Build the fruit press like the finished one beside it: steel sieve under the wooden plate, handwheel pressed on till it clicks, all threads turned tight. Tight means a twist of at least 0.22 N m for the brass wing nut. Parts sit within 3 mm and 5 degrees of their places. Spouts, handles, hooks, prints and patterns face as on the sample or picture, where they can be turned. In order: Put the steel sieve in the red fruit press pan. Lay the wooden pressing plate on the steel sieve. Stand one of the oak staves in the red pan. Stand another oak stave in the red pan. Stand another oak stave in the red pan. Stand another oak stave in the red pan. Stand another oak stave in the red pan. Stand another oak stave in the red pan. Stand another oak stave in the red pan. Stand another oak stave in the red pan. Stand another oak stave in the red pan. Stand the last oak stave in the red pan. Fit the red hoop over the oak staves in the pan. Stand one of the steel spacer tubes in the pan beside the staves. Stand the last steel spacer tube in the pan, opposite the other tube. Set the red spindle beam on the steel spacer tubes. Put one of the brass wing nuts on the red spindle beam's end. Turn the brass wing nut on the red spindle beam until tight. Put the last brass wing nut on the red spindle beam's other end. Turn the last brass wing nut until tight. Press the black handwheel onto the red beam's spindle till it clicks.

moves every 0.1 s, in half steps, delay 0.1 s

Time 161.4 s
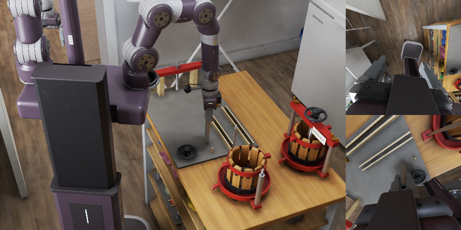C540 R540814619502600499502499400018e526688614 L379761672500600499600500492094e380648630

R549416497500514500500
R560418494500520500500
R565422485500524500500
R565424477501526498500
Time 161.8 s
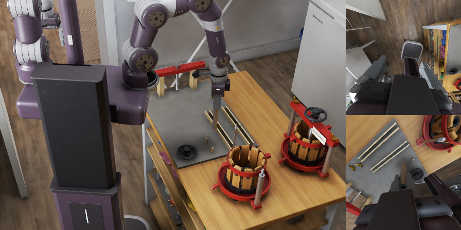C540 R549797619501600499491499400018e523675610 L378761672500600499600500492094e380648630

R560424465501528498500
R551424454501530498500
R541426443501528498500
R531428434500526500500
